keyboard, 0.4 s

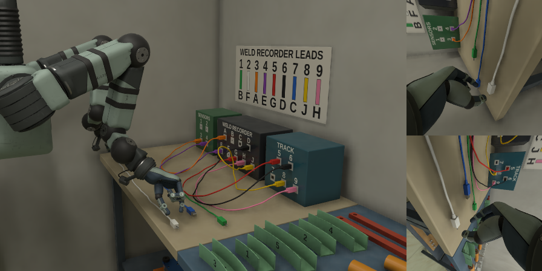R -76 419 902, 28 77 -58, 90 1 43, 13, tips 13 21 105, 13 58 106, 5 37 62, -8 34 55. L -365 422 1484, -28 77 57, -90 0 -44, 13, tips 13 -21 104, 13 -58 106, 6 -36 63, -8 -34 55. Base. Camera 466, 0 24 97, 100 0 0

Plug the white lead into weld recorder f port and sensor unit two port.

R> d1 f33 w2 l1 x1 L> f31 w2 j1 x1
